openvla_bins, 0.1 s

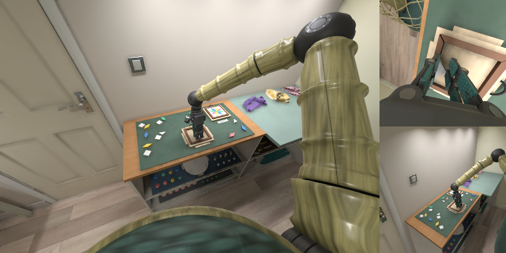R 54 53 797, 10 88 46, -35 -41 85, 23. Base. Camera 642, 0 -73 -68

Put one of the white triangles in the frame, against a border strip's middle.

128 130 129 128 128 128 42 128 128 128
